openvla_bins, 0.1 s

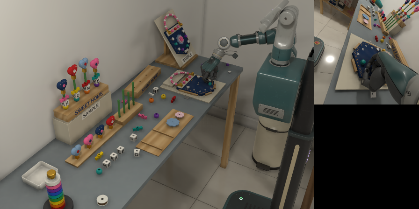R 288 -126 2165, -1 82 57, -78 35 -51, 7, tips 18 31 106, 18 62 108, 6 45 66, -10 42 59, -21 41 53. Base. Camera 1155, 0 -82 -57

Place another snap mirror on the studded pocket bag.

128 128 128 128 128 128 29 128 127 128 128 130 128 128 128 128 128 128 128 128 128 128 128 128 128
